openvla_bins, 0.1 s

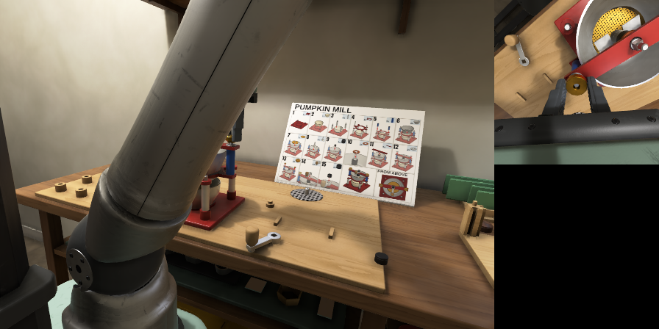R -34 -67 626, -4 96 27, -61 -24 76, 29. Base. Camera 1117, 5 -96 -26

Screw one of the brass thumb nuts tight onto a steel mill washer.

128 128 128 126 167 139 0 128 128 128
